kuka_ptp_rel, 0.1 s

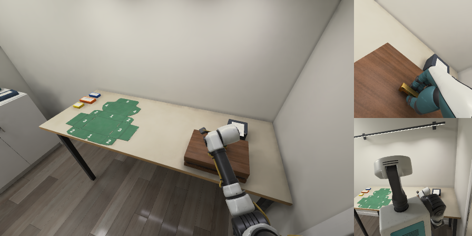R joints 16 14 97 -3 -81 30, 512 -356 95, -1 3 -100, 87 -50 -2, 0, tips 15 37 124, 21 54 125, 5 50 124, -13 54 121, -27 56 109. Torso joints 442. Base. Camera 76 -26 706, 75 -19 -63, -25 -97 0

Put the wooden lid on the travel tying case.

PTP_REL {A1 -0.03, A2 -0.05, A3 -0.55, A4 -0.06, A5 0.58, A6 0.03}
GRIP(0.5)
